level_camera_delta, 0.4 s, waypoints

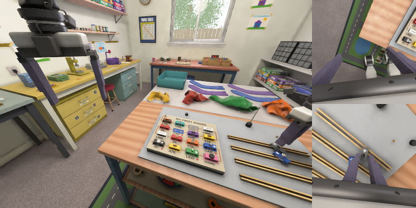R 532 360 284, 0 100 1, 98 0 20, 26. L -236 153 284, 0 100 0, 97 0 22, 128. Base. Camera 430, 0 53 85, 100 0 0

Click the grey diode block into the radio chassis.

R500534501511500497500 L500500500 B500500500
